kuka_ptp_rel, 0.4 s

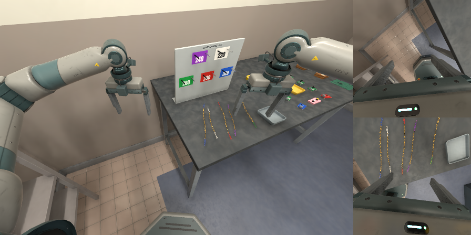R joints 96 53 -85 114 -83 98 -119, 544 -287 999, 0 0 -100, 0 -100 0, 128. L joints 84 45 -75 113 -90 102 -113, 557 228 964, 0 0 -100, 0 -100 0, 128. Torso joints 662. Base. Camera 135 2 1387, 68 5 -73, 6 -100 0

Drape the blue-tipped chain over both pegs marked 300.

R: PTP_REL {A1 -0.04, A2 0.20, A3 0.02, A4 0.05, A5 -0.01, A6 -0.06, A7 -0.15}
L: PTP_REL {A1 0.07, A2 -0.16, A3 -0.03, A4 0.05, A5 0.02, A6 0.08, A7 0.21}
SET_base({forward -0.1, left -0.2, turn_left 0.14})
